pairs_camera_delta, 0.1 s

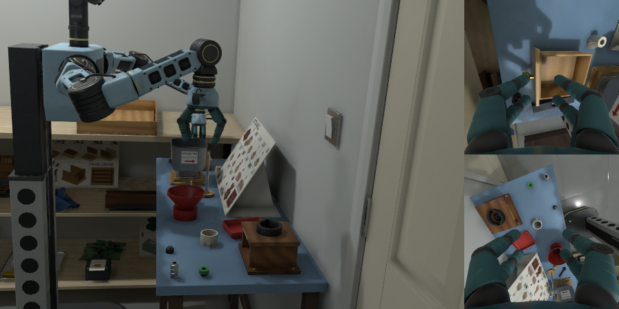R -82 -48 1340, -6 96 27, -98 -10 14, 62, tips 19 -39 131, 19 39 131, -19 38 131, -19 -39 131. L -152 -50 2257, -3 100 6, 19 6 -98, 36, tips 19 26 131, 19 -26 131, -19 -26 131, -19 26 131. Base. Camera 653, 6 -96 -27

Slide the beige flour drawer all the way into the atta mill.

R: position x=+0 y=+0 z=+0 grip=-1 thumb thumb_x=+0 thumb_y=+1 thumb_z=+0 index index_x=+0 index_y=-1 index_z=+0 middle middle_x=+0 middle_y=+0 middle_z=+0 ring ring_x=+0 ring_y=+0 ring_z=+0 | L: position x=+0 y=+0 z=+0 rotation rx=+0.1 ry=+0.3 rz=+0.0 grip=+1 thumb thumb_x=+0 thumb_y=+0 thumb_z=+0 index index_x=+0 index_y=+0 index_z=+0 middle middle_x=+0 middle_y=+0 middle_z=+0 ring ring_x=+0 ring_y=+0 ring_z=+0 | base forward=+0 left=+0 turn_left=+0.0
